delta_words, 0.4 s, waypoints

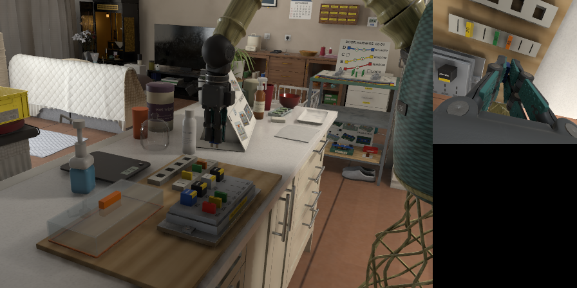R 10 337 1065, 0 100 1, 42 -1 91, 8. Base. Camera 472, 1 32 95, 100 -4 0

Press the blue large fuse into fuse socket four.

R right 19 up 2 near 143 tipaway 0 close 8 B500500500
